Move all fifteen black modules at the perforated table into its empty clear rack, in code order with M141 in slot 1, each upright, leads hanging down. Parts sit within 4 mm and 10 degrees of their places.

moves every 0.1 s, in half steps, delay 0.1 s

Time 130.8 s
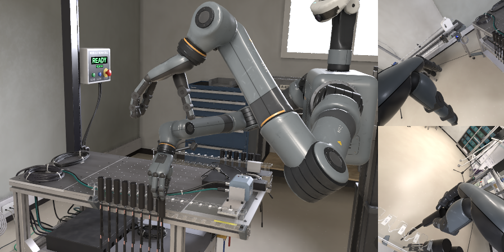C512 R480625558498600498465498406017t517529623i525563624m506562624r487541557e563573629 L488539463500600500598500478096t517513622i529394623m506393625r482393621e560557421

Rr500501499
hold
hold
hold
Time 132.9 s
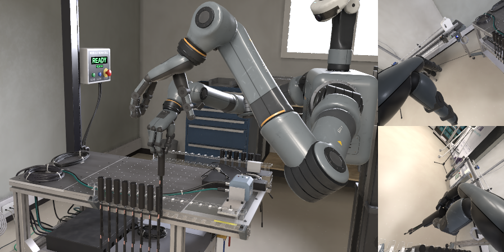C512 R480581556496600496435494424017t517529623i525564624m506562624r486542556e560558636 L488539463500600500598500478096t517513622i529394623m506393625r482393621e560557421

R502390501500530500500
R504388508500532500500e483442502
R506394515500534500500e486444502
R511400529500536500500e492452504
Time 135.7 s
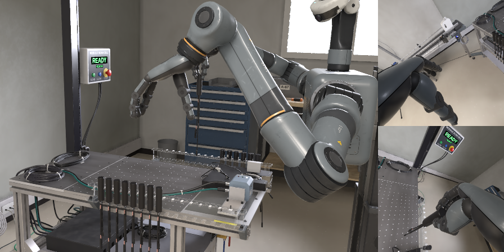C512 R516535681495600501445497583017t517529623i525564624m506562624r486542556e616527664 L488539463500600500598500478096t517513622i529394623m506393625r482393621e560557421

R562500590501534498500
R563504589501534498500t503523492i499486495m500487494
R562510587501536498500t503524492
R560526583501536498500
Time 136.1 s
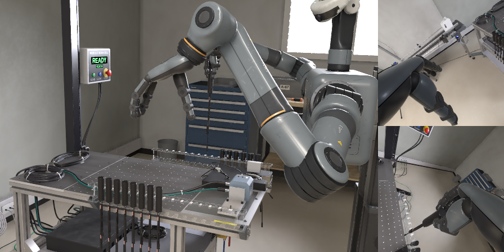C512 R529536701495600501468497595017t516529623i525563624m506562624r486542556e623526663 L488539463500600500598500478096t517513622i529394623m506393625r482393621e560557421

R553546576500536497500
R542572560500536497500
R532592544501534498500
R517604523501528498500
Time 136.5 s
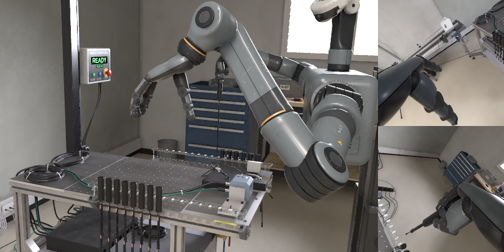C512 R540548716497600501495499600017t516529623i525563624m506562624r486542556e625533664 L488539463500600500598500478096t517513622i529394623m506393625r482393621e560557421

R506610509501522498500
R500610500500520500500
R498610496500518500500e498534499
R496608495500518500500
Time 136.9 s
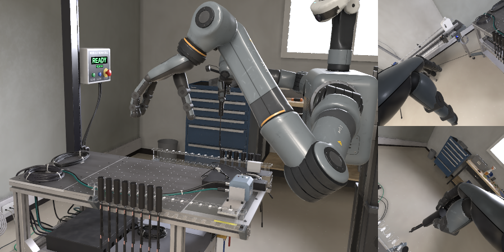C512 R541572719497600501512499599017t516529623i525563624m506562624r486542556e625542664 L488539463500600500598500478096t517513622i529394623m506393625r482393621e560557421

R498608496500518500500
R498608496500518500500
R496610495501516498500
R496610495503516500500
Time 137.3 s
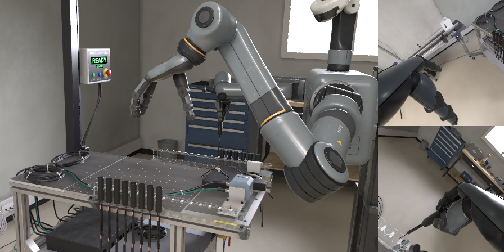C512 R540596718498600501526499597017t516529623i525563624m506562624r486542556e621553663 L488539463500600500598500478096t517513622i529394623m506393625r482393621e560557421

R496606492502514501500
R497598490500510500500e483542487
R496584489e487532487
R497564490
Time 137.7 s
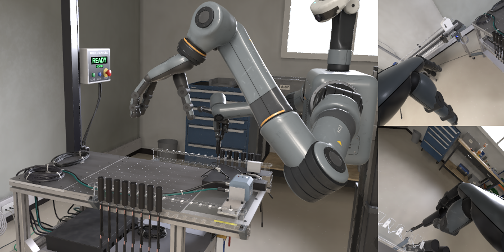C512 R539619716499600502534499594017t516529623i525563624m506562624r486542556e617563660 L488539463500600500598500478096t517513622i529394623m506393625r482393621e560557421

R499540492
R499518494t504525491
hold
R500500500
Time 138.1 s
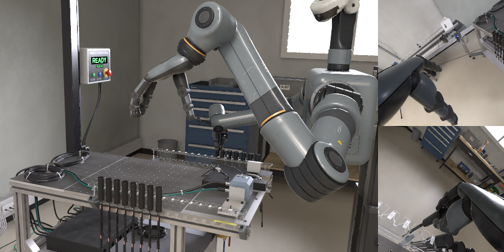C512 R539627715499600502534499594017t517529623i525563624m506562624r486542556e616565659 L488539463500600500598500478096t517513622i529394623m506393625r482393621e560557421

hold
hold
hold
hold
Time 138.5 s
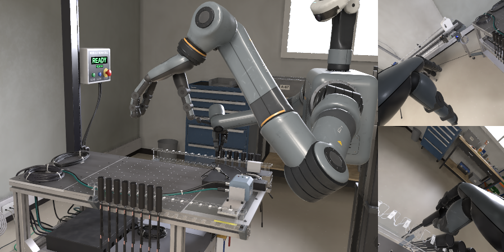C512 R538627715499600502534499594017t517529623i525563624m506562624r486542556e616565659 L488539463500600500598500478096t517513622i529394623m506393625r482393621e560557421

hold
hold
hold
Ri499485494
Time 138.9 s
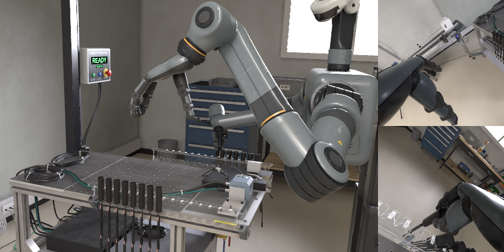C512 R539627715499600502534499594017t517529623i525563624m506562624r486542556e616565659 L488539463500600500598500478096t517513622i529394623m506393625r482393621e560557421

hold
hold
Rt503526490
Rm500487494
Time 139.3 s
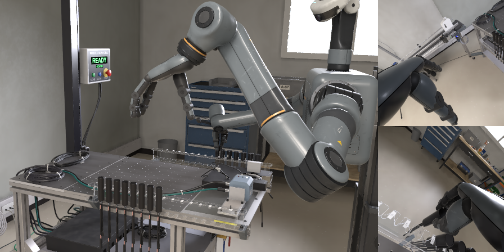C512 R539627715499600502534499594017t517529623i525563624m506562624r486542556e616565659 L488539463500600500598500478096t517513622i529394623m506393625r482393621e560557421

hold
hold
hold
hold
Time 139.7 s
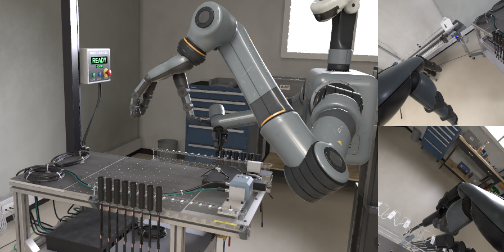C512 R539627715499600502534499594017t517529623i525563624m506562624r486542556e616565659 L488539463500600500598500478096t517513622i529394623m506393625r482393621e560557421

R497498490
R495498481499500502500
R492500474
R491500473
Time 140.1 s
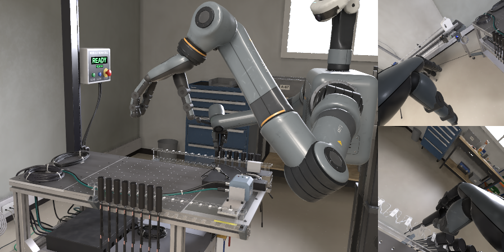C512 R538627712498600501534499594017t517529623i525563624m506562624r486542556e617566659 L488539463500600500598500478096t517513622i529394623m506393625r482393621e560557421

R491500473498500499500
R491500473
R492504481
R496506492
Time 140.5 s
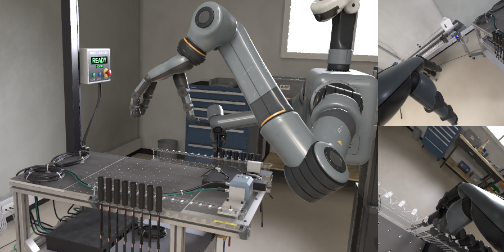C512 R536627706498600501534500594017t517529623i525563624m506562624r486542556e616567658 L488539463500600500598500478096t517513622i529394623m506393625r482393621e560557421

R500504497
hold
hold
hold
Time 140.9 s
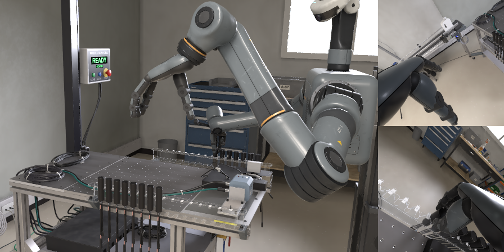C512 R535628706498600501534500594017t517529623i525563624m506562624r486542556e616568658 L488539463500600500598500478096t517513622i529394623m506393625r482393621e560557421

hold
hold
hold
R500500500500502500500t502519494i499489496m500491496
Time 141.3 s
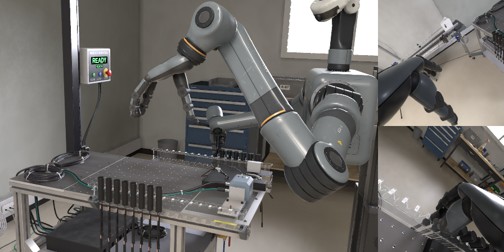C512 R535628706498600501534500594017t517529623i525563624m506562624r486542556e616568658 L488539463500600500598500478096t517513622i529394623m506393625r482393621e560557421

Rt501506499i500497499m500497499
Rt500499500i500501500m500501500
R500496500500498500500t500499500i500501500m500501500
R501484498t500499500i500502500m500502500
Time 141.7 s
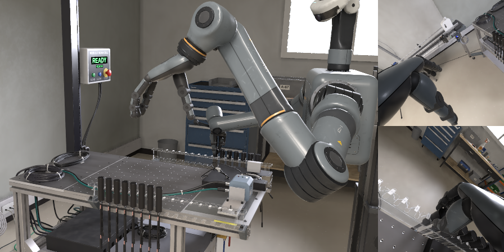C512 R535628706498600501535500594021t517526623i525564624m506563624r486542556e615568658 L488539463500600500598500478096t517513622i529394623m506393625r482393621e560557421

R501470498t500498500i500502500m500502500
R498446496500498500500t500495500i501506500m500508500r500499502e507474510
R494432485498490499500t500489500i501512500m500513500r500499505
R478440453494468498500t500486500i501516500m500516500r500498508
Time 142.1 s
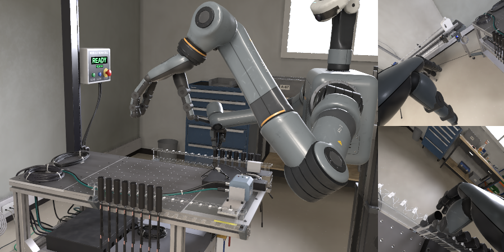C512 R535619705498600501533500595030t517523623i526569624m506569625r487542557e617563660 L488539463500600500598500478096t517513622i529394623m506393625r482393621e561557421

R465456420491446496500i501511500
R456466403489434494500r500499505
R454470402488432496500e510476507
R454476399490430497500e502478507
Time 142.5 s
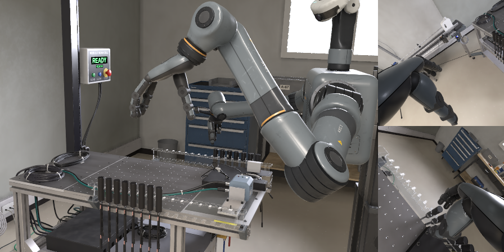C512 R527609687502600495492505600055t517511623i527582624m506583625r487540565e620558661 L488539463500600500598500478096t517513622i529394623m506393625r482393621e561557421

R454478399490432497500e496486505
R454482399490432497500
R454484399491430498500r500500501
R453488396493430500500
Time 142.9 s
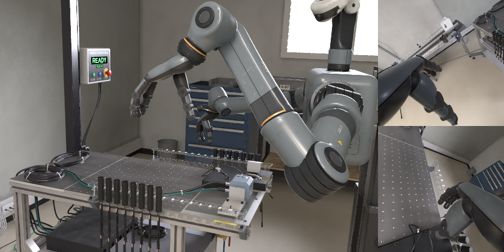C512 R516604663509599492439511578056t517510623i527582624m506583625r487540566e618557662 L488539463500600500598500478096t517513622i529394623m506393625r482393621e560557421

R453492396492432501500
R453496396492430501500
R453500396492430501500
R453502396493430502500
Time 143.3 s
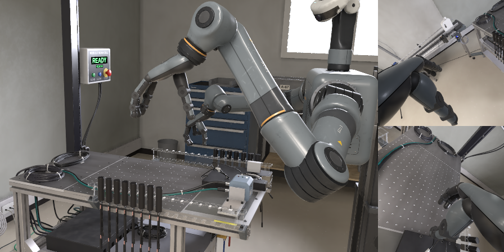C512 R507603640513599494408514536056t517510623i527582624m506583625r487540567e611560661 L488539463500600500598500478096t517513622i529394623m506393625r482393621e560557421

R452506398495430504500e449514488
R453510396494430505500
R453512396494432505500
R455516398494432505500
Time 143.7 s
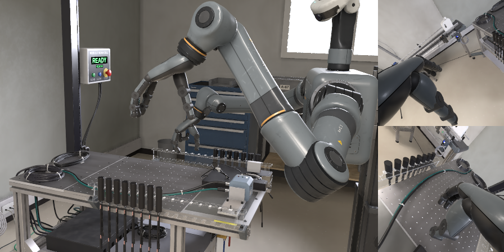C512 R498604620512599498401512491056t517510623i527582624m506583625r487540567e598564657 L488539463500600500598500478096t517513622i529394623m506393625r482393621e561557421

R455518398494430508500
R455522395494430508500
R455526398494432508500
R457528399496432509500
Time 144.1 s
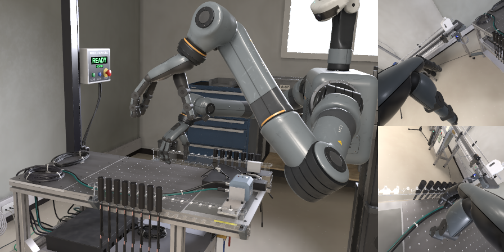C512 R488609598508600501418507443056t517510623i527582624m506583625r487540567e582568649 L488539463500600500598500478096t517513622i529394623m506393625r482393621e561557421

R459530403494434511500
R464528415494442511500
R471524430496452509500
R479518451498468506500
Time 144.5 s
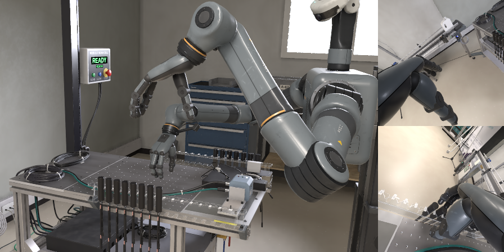C512 R479615578501600500453500412056t517510623i527582624m506583625r487540567e568570637 L488539463500600500598500478096t517513622i529394623m506393625r482393621e561557421

R487512470499480504500
R495506486498490503500
R498502496499496502500
hold
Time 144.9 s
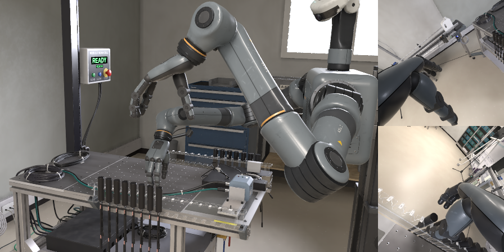C512 R477617572498600499465498406056t517510623i527582624m506583625r487540567e565570633 L488539463500600500598500478096t517513622i529394623m506393625r482393621e561557421

hold
R502510501t500504500i500497500m500497500
R503522500t500509500i499491500m500492500
R501534498t500512500i499488500m500488500
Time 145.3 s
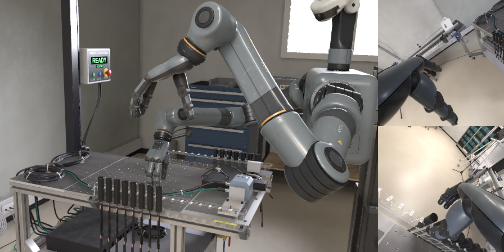C512 R477619573498600499465498406052t517512623i527581624m506581625r487540567e565571632 L488539463500600500598500478096t517513622i529394623m506393625r482393621e561557421

R500540500t500511500i499488500m500488500
R502536501t500510500i499489500m500488500
R502526501t500509500i499490500m500490500
R500512500t500509500i500496500m500495500
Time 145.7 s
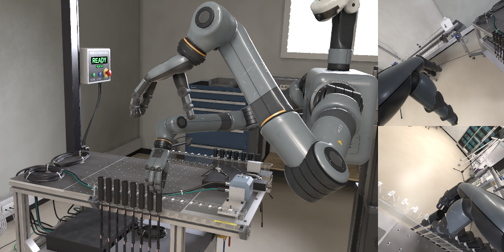C512 R477627573498600499465498406023t517525623i525565624m506566625r487540567e565573631 L488539463500600500598500478096t517513622i529394623m506393625r482393621e561557421

R500504497t500499500i500501500m500499500
R497498490t501511496i500495498m500494497r500501498
R492492481t503524491i499487496m500488494r500500497
R489490474t503528489i499486495m500487493r500500497
